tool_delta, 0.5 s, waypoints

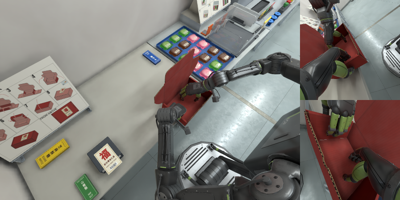R 236 799 448, 0 100 0, -99 0 13, 58, tips 15 11 125, 21 84 125, 4 83 125, -12 83 121, -28 85 109. L 150 776 318, 0 100 1, -68 1 -74, 18, tips 16 -37 123, 21 -69 125, 4 -70 125, -12 -70 121, -28 -67 109. Base. Camera 1597, 0 87 48, 100 0 0

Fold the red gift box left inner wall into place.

R501496512502500500497t500502500i501498500m500501500r500500500l500500500 L500500501500500500482t504470485i499520494m500509497r500503499l500501500 B500500500
